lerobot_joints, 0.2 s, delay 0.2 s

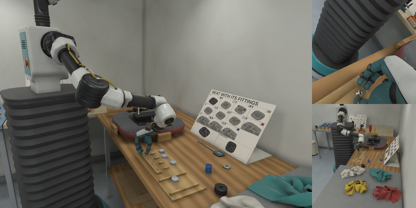R joints -12 63 87 98 -89 -112, 246 -473 18, 0 0 -100, -26 97 0, 20, tips 15 29 125, 24 64 125, 6 64 125, -10 40 66, -21 39 59. Torso joints 399. Base. Camera -282 -1133 473, 65 72 -26, 74 -67 2
{"j1.pos": -12.0, "j2.pos": 62.7, "j3.pos": 87.1, "j4.pos": 98.1, "j5.pos": -88.9, "j6.pos": -112.4, "grip.pos": 21, "thumb_x.pos": 15.1, "thumb_y.pos": 29.4, "thumb_z.pos": 124.6, "index_x.pos": 24.1, "index_y.pos": 64.3, "index_z.pos": 125.4, "middle_x.pos": 5.9, "middle_y.pos": 64.1, "middle_z.pos": 125.2, "ring_x.pos": -9.9, "ring_y.pos": 39.9, "ring_z.pos": 65.8, "little_x.pos": -21.3, "little_y.pos": 39.3, "little_z.pos": 59.3, "t1.pos": 398.8, "forward.pos": 0.0, "left.pos": 0.0, "turn_left.pos": 0.0}

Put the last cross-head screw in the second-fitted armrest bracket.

{"j1.pos": -11.6, "j2.pos": 62.0, "j3.pos": 86.7, "j4.pos": 97.3, "j5.pos": -89.3, "j6.pos": -112.5, "grip.pos": 20, "thumb_x.pos": 15.2, "thumb_y.pos": 29.6, "thumb_z.pos": 124.6, "index_x.pos": 24.1, "index_y.pos": 64.2, "index_z.pos": 125.4, "middle_x.pos": 5.9, "middle_y.pos": 64.1, "middle_z.pos": 125.3, "ring_x.pos": -10.0, "ring_y.pos": 40.1, "ring_z.pos": 65.2, "little_x.pos": -21.1, "little_y.pos": 39.3, "little_z.pos": 59.2, "t1.pos": 398.9, "forward.pos": 0.1, "left.pos": 0.0, "turn_left.pos": 0.0}
